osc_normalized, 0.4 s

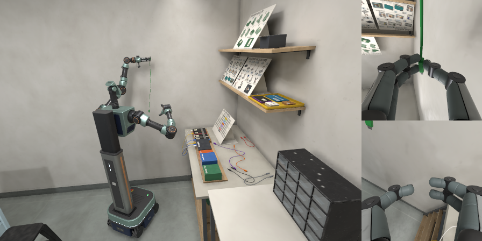R 524 -228 1133, 63 59 -51, 77 -57 30, 24, tips 0 -21 130, 12 20 131, -12 20 130. L 576 -95 1724, 65 -76 -4, 76 65 0, 3, tips 0 10 145, 12 -10 146, -12 -10 147. Base. Camera -1220 -1296 1800, 84 41 -35, 41 -91 -8

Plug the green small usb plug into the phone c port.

[-0.017, 0.210, 0.058, 0.367, -0.040, -0.059, 0.62, 0.000, 0.000, 0.000, 0.000, 0.000, 0.000, 0.000, 0.000, 0.000, -0.002, -0.039, 0.003, -0.001, -0.011, -0.014, 1.00, 0.000, 0.000, 0.000, 0.000, 0.000, 0.000, 0.000, 0.000, 0.000, 0.000, 0.000, 0.000]
